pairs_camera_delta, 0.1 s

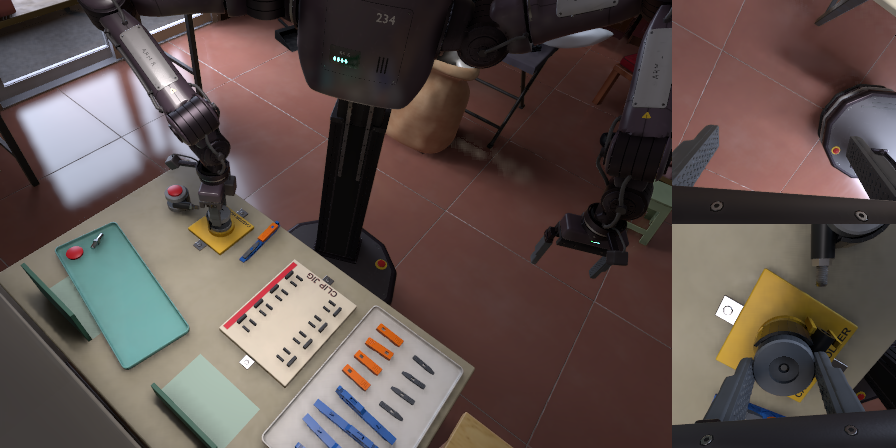R -280 -29 1077, -10 63 77, 4 -77 64, 50. L 467 82 917, -11 63 77, -97 -24 6, 110. Base. Camera 908, 10 -63 -77

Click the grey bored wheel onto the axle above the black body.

R: position x=+1 y=+0 z=+0 rotation rx=-0.4 ry=+0.1 rz=+0.0 grip=+13 | L: position x=+0 y=-1 z=+0 rotation rx=-0.2 ry=+0.0 rz=+0.0
